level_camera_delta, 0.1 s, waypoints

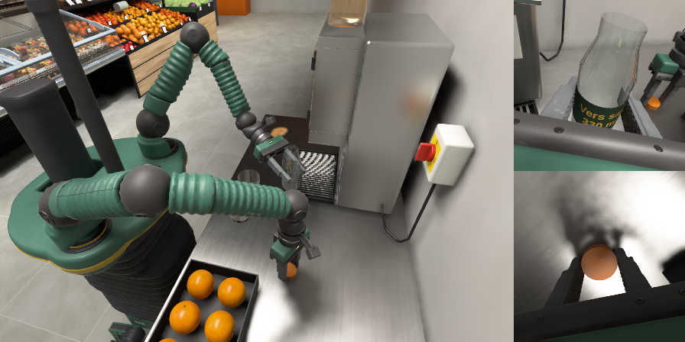R 65 731 454, -1 100 0, -68 0 -74, 45. L 100 584 701, 59 35 -73, -77 -1 -63, 54. Base. Camera 747, -2 63 78, 100 3 0

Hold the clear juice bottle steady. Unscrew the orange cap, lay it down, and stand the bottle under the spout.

R500505500500500500491 L505492590500467500495 B500500500
